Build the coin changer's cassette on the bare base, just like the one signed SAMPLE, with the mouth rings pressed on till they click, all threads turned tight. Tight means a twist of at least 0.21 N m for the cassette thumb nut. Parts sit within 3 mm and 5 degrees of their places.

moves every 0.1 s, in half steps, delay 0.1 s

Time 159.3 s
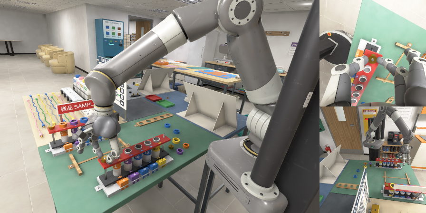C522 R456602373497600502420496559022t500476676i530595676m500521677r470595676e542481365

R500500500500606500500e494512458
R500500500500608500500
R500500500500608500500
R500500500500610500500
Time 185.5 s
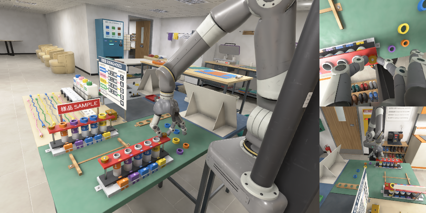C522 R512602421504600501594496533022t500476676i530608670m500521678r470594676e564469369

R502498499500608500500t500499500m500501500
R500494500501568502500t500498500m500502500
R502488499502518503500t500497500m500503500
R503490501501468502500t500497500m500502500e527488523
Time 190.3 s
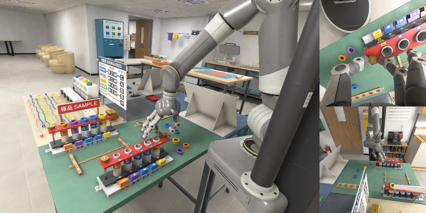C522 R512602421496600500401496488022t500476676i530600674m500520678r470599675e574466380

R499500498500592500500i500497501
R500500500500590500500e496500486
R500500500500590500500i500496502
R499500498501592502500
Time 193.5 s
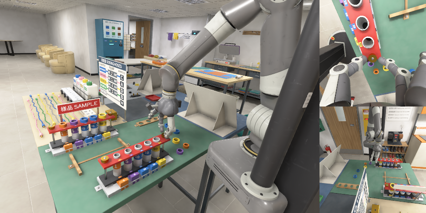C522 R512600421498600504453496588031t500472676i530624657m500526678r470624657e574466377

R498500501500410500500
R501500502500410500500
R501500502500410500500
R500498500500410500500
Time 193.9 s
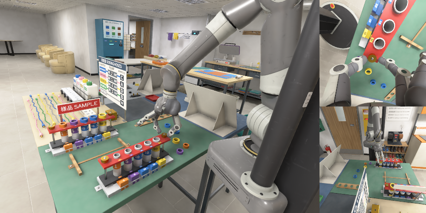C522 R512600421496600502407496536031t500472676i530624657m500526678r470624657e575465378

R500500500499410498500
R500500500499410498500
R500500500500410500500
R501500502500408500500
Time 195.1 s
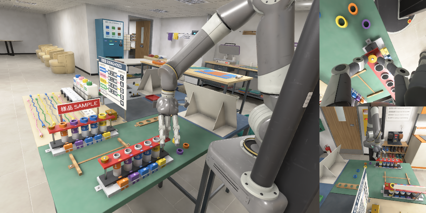C522 R512601421501600496520496402024t500475676i530624657m500523678r470624657e573466383

R501504497t500505498i500498502m500492497r500499501
Rt500507497i500493506m500490496r500496504
Rt500509497i500493506m500489496r500493506
R502500499500520500500t500510497i500492506m500488497r500492506
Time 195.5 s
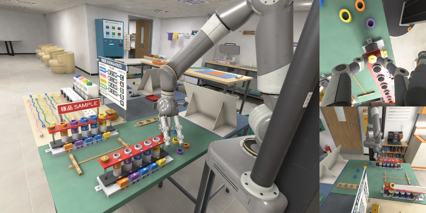C522 R512602421501600496530496405022t500476676i530620661m500521677r470622659e573466383

R502500499500560500500i500492506m500487496r500493505
R502500499500590500500t500511496i500492506m500486495r500492506
R500500500500598500500t500512496i500492505m500485495r500492505
R499502498500596500500t500513496i500492505m500484494r500492505e498500489
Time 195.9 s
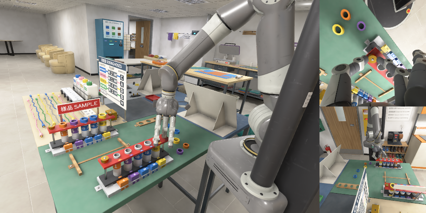C522 R512602421499600497482497402022t500476676i530611668m500521678r470613667e573466382

R501500497498594501500i500492505m500483494r500492505
R501500497498592501500i500492505r500492505
R500502500500592500500i500493503r500492504
R499500498500592500500
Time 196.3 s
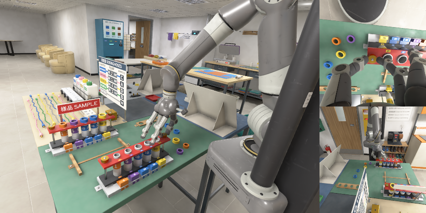C522 R512602421496600498421496439021t500476676i530601674m500520678r470602673e574466381

R499500498500590500500i500497501r500496502
R500500500500592500500i500497502r500496502
R499500498500592500500e496500486
R499500498500590500500
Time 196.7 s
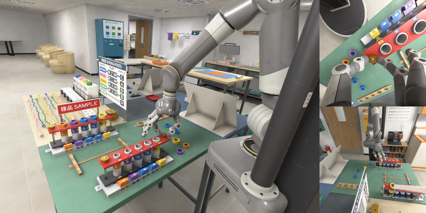C522 R512602421496600501400496506021t500476676i530597676m500521678r470596676e574466379

R499502498500590500500
R500502500500590500500
R500500500500592500500
R500500500500594500500
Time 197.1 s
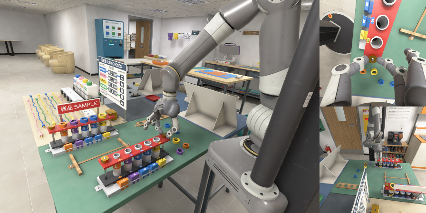C522 R512602421498600503428496569021t500476676i530595677m500521678r470595676e573466377

R500500500500596500500e487504484
R500500500500598500500
R500500500501598502500
R500502500501600502500
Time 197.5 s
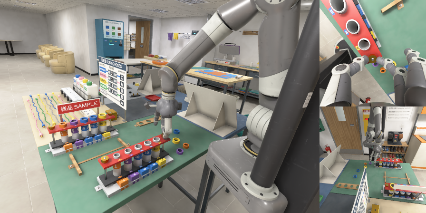C522 R512602421500600504495496600021t500477676i530595677m500521678r470595676e571466374

R500502500500602500500e475508476
R500500500500606500500
R500500500500612500500
R500500500500614500500
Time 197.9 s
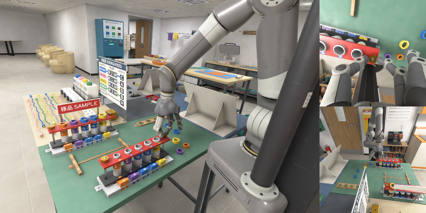C522 R512602421503600503569496572021t500477676i530595677m500521678r470595676e566468369

R500502500500614500500t500511496m500486495e463518462
R500502500500612500500t500504498m500494498
R502500499500610500500t500499500m500501500
R503496501501574502500t500498500m500502500
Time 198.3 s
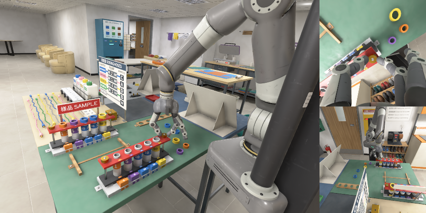C522 R512602421504600500600496492022t500476676i530595677m500521678r470595676e559471361

R502490499499524503500t500497500m500503500e516494502
R503490501500468500500t500496500m500504500e533480531
R501494502501424497500t500497500i500505497m500503500r500505497
R498498501501400497500i500516491r500517491
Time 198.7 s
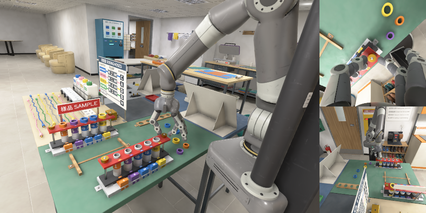C522 R512600421504600500600496498031t500472676i530596676m500526678r470596676e562470363

R497500499500390500500i500521487m500501500r500517491
R500500500500388500500r500516490
R501500502500390500500i500514489r500512491
R500500500500394500500i500510492r500510492
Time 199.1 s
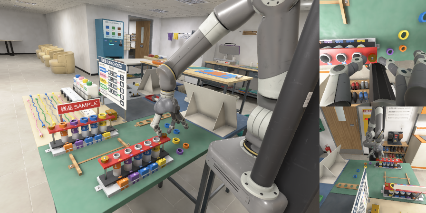C522 R512600421503600503574496567032t500471676i530615664m500526678r470614666e567468369

R500500500500396500500r500508493
R500498500500398500500
R500498500500402500500r500503497
R500500500500404500500i500501499
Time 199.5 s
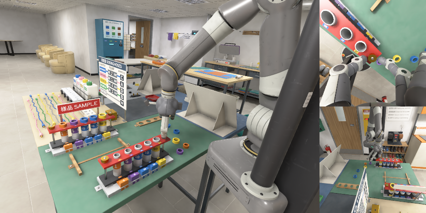C522 R512600421500600504503496600032t500471676i530624658m500526678r470623658e572466374

R502500499499406498500
R502500499499410498500
R500500500500410500500e505500504
R501500502500410500500
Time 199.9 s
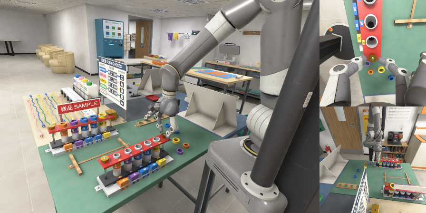C522 R512600421498600503436496577032t500471676i530624657m500526678r470625657e574465377

R500500500500410500500
R500500500498410501500
R500500500498410501500
R500498500500410500500
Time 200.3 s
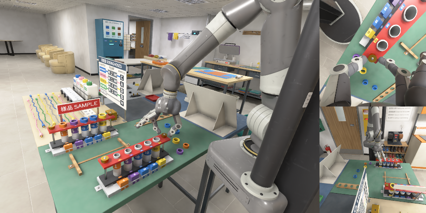C522 R512600421496600500401496516032t500471676i530625657m500526678r470625657e575465378

R500500500500408500500
R500500500500408500500
R501500502500410500500
R501500502500410500500
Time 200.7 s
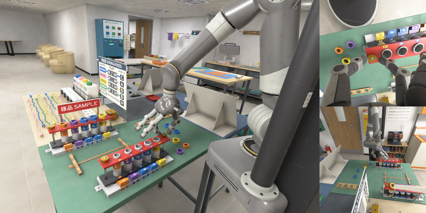C522 R512600421496600498415496448032t500471676i530625657m500526678r470625657e575465380

R500500500500410500500e491502501
R500500500500408500500
R500500500500406500500t500504500m500497500
R501506502500404500500t500506500m500495500
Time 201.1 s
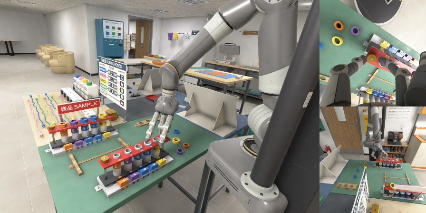C522 R512600421499600496470496405032t500471676i530625657m500526678r470625657e574466381

R500512500500402500500m500495500
R499510498500428500500t500506500m500495500
R499504498500470500500t500502499m500498499
R502502499500494500500t500507497i500496503m500492497r500496503
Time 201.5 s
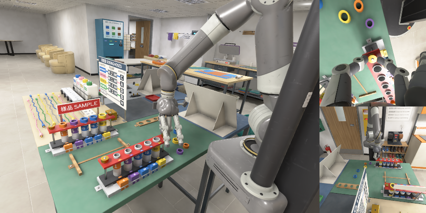C522 R512602421501600496530496405023t500475677i530625657m500522678r470625657e572466383

Rt500507497i500493506m500491496r500493506
Rt500509497i500492506m500489497r500492506
Rt500509497i500493506m500489496r500493506
R501500497500528500500t500510497i500492506m500488496r500492506
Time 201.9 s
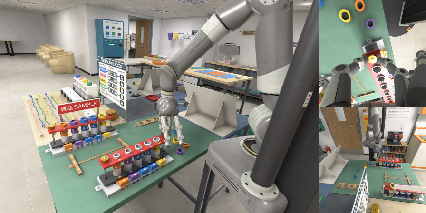C522 R512602421501600496530496405022t500476676i530617663m500521677r470617663e572466383

R501500497500568500500t500511497i500492505m500487496r500492505
R502500499500592500500t500512496i500492505m500486495r500492505
R500500500500598500500i500492505m500485495r500492505e499500488
R499502498500598500500t500513495i500492505m500484494r500492505
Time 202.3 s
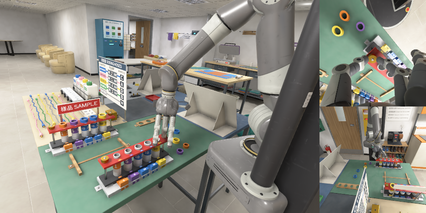C522 R512602421499600496478496402021t500476676i530608669m500520677r470608669e573466382

R499502498500594500500t500513496i500492505r500492505
R500500500500592500500i500492504r500491504
R499500498500592500500
R499502498500592500500i500495502r500495502
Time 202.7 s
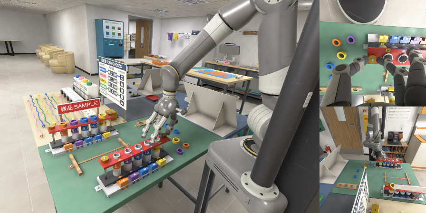C522 R512602421497600498418496442020t500476676i530598675m500520677r470598675e573466380

R499500498500590500500
R500500500500590500500
R500502500500590500500e496500486
R499500498500592500500
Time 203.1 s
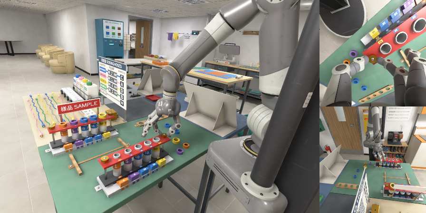C522 R512602421496600500400496509020t500477676i530595676m500520677r470595676e574466379

R499500498500592500500
R500502500501592502500
R500500500501592502500
R498500501500592500500e485502484
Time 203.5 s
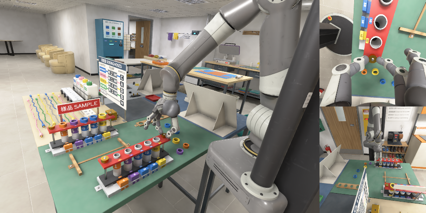C522 R512602421497600503431496572020t500477676i530595676m500521677r470594676e573466376

R498502501500594500500
R498500501500598500500
R501500502500600500500
R500502500500600500500
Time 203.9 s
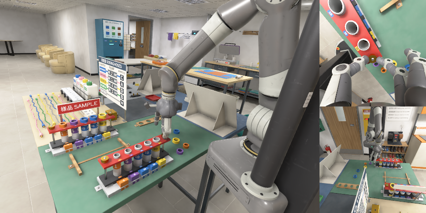C522 R512602421500600504498496600020t500477676i530595676m500520677r470594676e570466373

R500502500500604500500e475510473
R501500502500608500500
R501500502500612500500
R501502502500614500500e464516459
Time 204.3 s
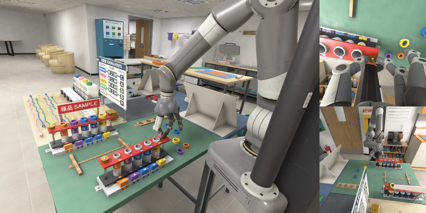C522 R512602421503600502572496569020t500477676i530595676m500520677r470594676e565468368

R503502501500614500500t500507497i500502499m500490497r500502499
R502502499502612499500t500506498i500506497m500492498r500506497
R502502499500606500500i500508496r500508496
R502500499500566500500i500507496r500508496
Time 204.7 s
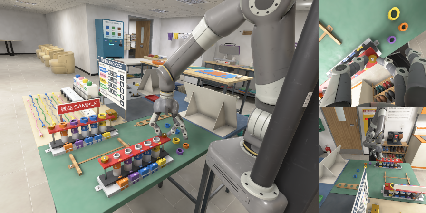C522 R512602421504600500599496489021t500476676i530598674m500521678r470598674e557473358

hold
Rt500506498i500505498m500495498r500505498
Ri500506497r500506497
hold
Ri500504497r500504497
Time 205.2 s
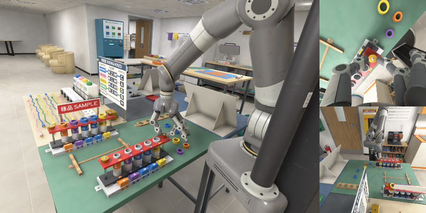C522 R512601421503600499595496470021t500476676i530609669m500521677r470609669e554475355

Rt500504499i500502499m500496499r500502499
Rt500501500i500499500m500499500r500499500
R503498501t500499500i500498502m500501500r500498502e509494511
R503494501501498504500t500498500m500502500e525484517
R504492502503494508500t500497500i500499501m500504500r500499501e538478521
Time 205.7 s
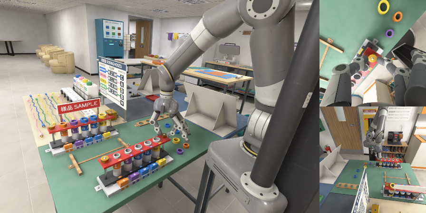C522 R512601421503600499595497470023t500475676i530609669m500521678r470609669e555474356

R503494501501462504500t500495500i500499500m500505500r500500499e544474541
R500498500500426500500i500508494r500508494e544476555
R499500503500410500500i500513491m500503500r500513491
R500500500500406500500i500513490r500513491
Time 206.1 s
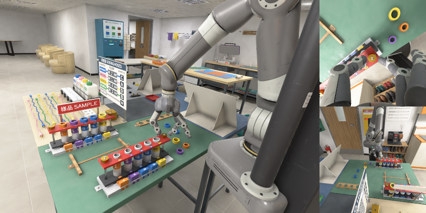C522 R512600421500600500600500508032t500471676i530612667m500526678r470613667e564469364

R499498498500406500500i500508493r500508493
R498498501498406501500i500504497r500504496
R498500501498406501500r500504496
R500500500500406500500r500505496
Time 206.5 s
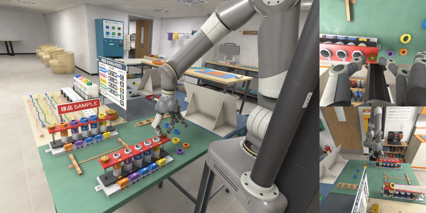C522 R512600421500600500568500573034t500470676i530621660m500527678r470619662e569467371

R500500500500406500500
R500500500500408500500r500505496
R500500500500406500500i500501499r500502498e503498508
R500500500500406500500
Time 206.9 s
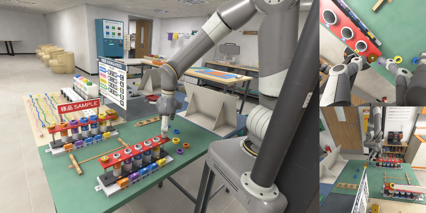C522 R512600421500600500501500600034t500470676i530624658m500527678r470625657e571466375

R500500500500406500500
R500500500500406500500r500502498
R500500500500406500500
R500500500499412498500r500503497
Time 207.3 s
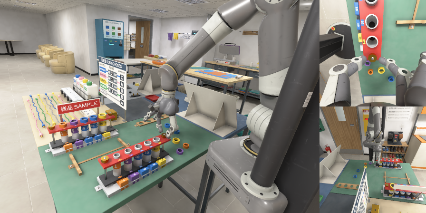C522 R512600421500600501434499575034t500470676i530625657m500527678r470623659e572466377

R500508500499444498500
R500516500500482500500t500505499m500497500r500502498
R500514500t500513499m500489500
Rm500489500
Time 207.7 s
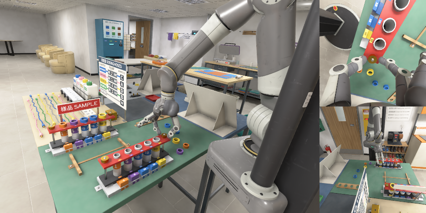C522 R512602421500600500412500548030t500472676i530625657m500526678r470622659e571466378

Rt500501499m500499499
Rt500508496i500496504m500487494r500501499
Rt500517492i500493506m500473487r500497502
Rt500524489i500493506m500466482r500493505
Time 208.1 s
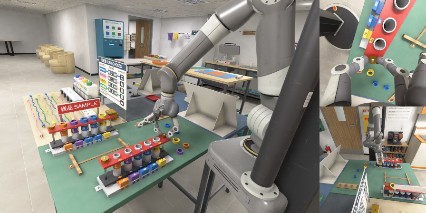C522 R512603421500600500412500548022t500476676i530623658m500521677r470621661e570466378

Ri500492506m500467484r500493506
R500498500t500525489i500492506m500465483r500495503
Ri500492506r500498501
Ri500492505r500497502
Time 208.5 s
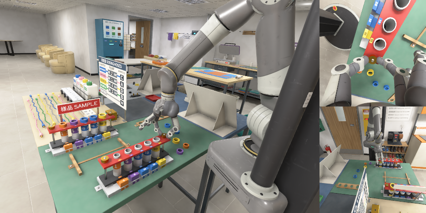C522 R512603421500600500412500548020t500477675i530613666m500520677r470610669e570467378

Ri500492505r500493504
Ri500492505
R500498500500510500500i500492504
R500498500500536500500r500495502
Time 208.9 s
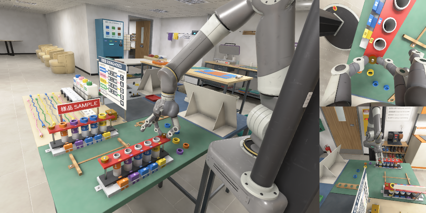C522 R512603421500600500413500549020t500477675i530604672m500520677r470603672e570467378

R500498500500554500500i500496502r500495502e495502489
R500498500500560500500i500495502r500495502
R500498500500560500500r500495502
R501498502500560500500
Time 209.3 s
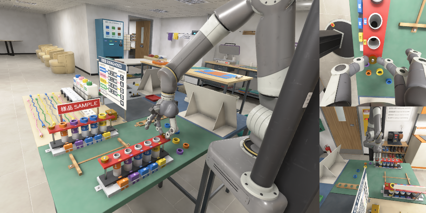C522 R512603421500600500444500583021t500477675i530596676m500521677r470597675e569467376

R501498502500550500500
R500498500500526500500
hold
hold
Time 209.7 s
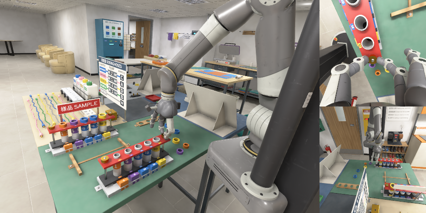C522 R512603421500600500464500593021t500477675i530595676m500521677r470595676e569467376

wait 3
R501496502
hold
hold
R500496500500516500500
R500496500500532500500
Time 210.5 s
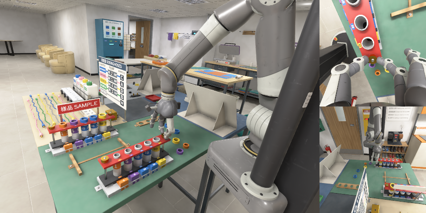C522 R512603421500600500463500593021t500477675i530595676m500521677r470595676e569467376

R501496502500538500500
R501496502500534500500
R501498502500522500500
hold
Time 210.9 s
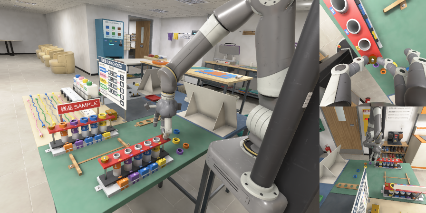C522 R512603421500600500486500599021t500477675i530595676m500521677r470595676e568467375

hold
Rt500519493m500473488
R501496502t500506498m500490497
Rt500499500m500501500
Rt500498500m500502500
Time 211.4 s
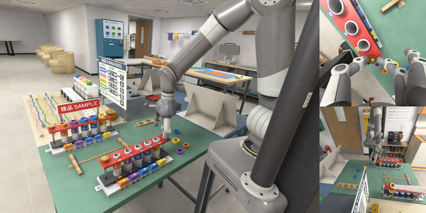C522 R512603421500600500489500599023t500476675i530595676m500521678r470595676e568467375

Rt500498500m500503500
Rt500498500
Rm500502500
Rt500499499
hold
Rt500499500i500514493m500502500r500514493
Ri500520489r500517491
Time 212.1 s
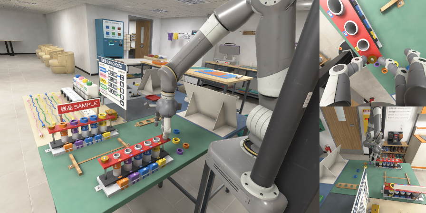C522 R512602421500600500490500599030t500472675i530595676m500525678r470595676e569467375

Rt500499501i500522486r500517490
Ri500515489r500516489
Rt500499500i500511492m500501500r500513490
Ri500507495r500509492
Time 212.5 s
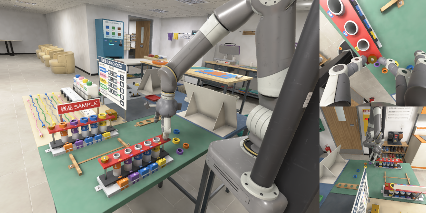C522 R512602421500600500490500599033t500471676i530617663m500527678r470615665e569467375

Rr500505496
Ri500501499
Rr500501499
Ri500502498
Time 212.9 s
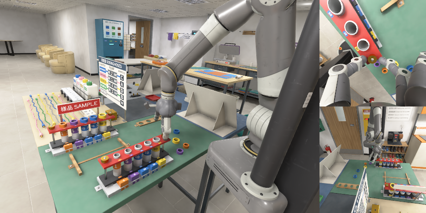C522 R512602421500600500490500599034t500470676i530623659m500527678r470625657e569467375

Rr500501499
Rr500504496
hold
hold
Rr500504496
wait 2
R500496500
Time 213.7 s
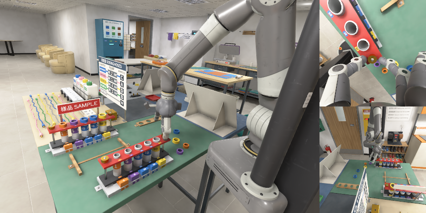C522 R512602421500600500490500599034t500470676i530622659m500528678r470622660e569467375

R500490500
R502482499
R499476498500498500500
R483472485500490500500
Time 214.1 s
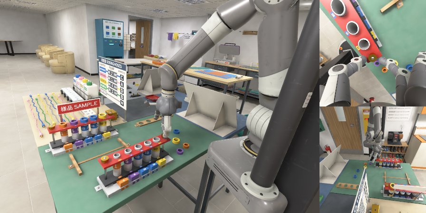C522 R512599421500600500490500599034t500470676i530622659m500528678r470622660e571466375

R463472469500478500500
R443476454500466500500e488502482
R429482439500458500500
R420488433500452500500
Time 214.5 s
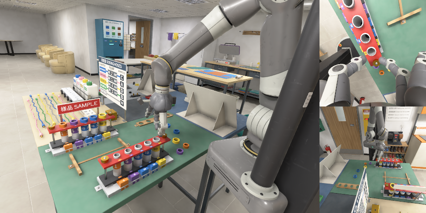C522 R502594413500600500470500595034t500470676i530622659m500528678r470622660e572466373

R417492433500450500500
R418496430498450501500
R418500430498450501500
R417502433498450501500
